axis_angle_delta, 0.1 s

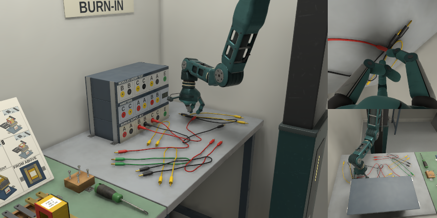R 424 -211 894, 6 -45 -89, 13 -88 46, 29, tips 0 29 106, 17 10 152, -17 10 152. Base. Camera -317 1080 1441, 54 -77 -34, -82 -58 -1

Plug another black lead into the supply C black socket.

position: 0.6 0.2 -0.7; rotation: 0.29 -0.31 -0.90 1.9; gripper: 2.9; thumb: 0.0 0.0 0.0; index: 0.0 0.0 0.0; middle: 0.0 0.0 0.0
base: 0.0 0.0 0.0
